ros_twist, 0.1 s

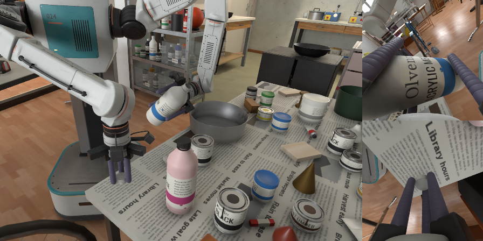R 611 225 685, 0 0 -100, 43 90 0, 32. L 336 344 786, 57 -81 -15, -80 -49 -35, 107. Camera 1130 317 1157, -87 12 -48, 12 99 5

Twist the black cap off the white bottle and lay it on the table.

right_twist: {linear: {x: 0.008, y: -0.006, z: -0.106}, angular: {x: 0.00, y: 0.00, z: 0.00}}
right_gripper: {position: 0.000}
left_twist: {linear: {x: -0.150, y: 0.128, z: 0.041}, angular: {x: -0.49, y: 0.49, z: 0.17}}
left_gripper: {position: 0.098}
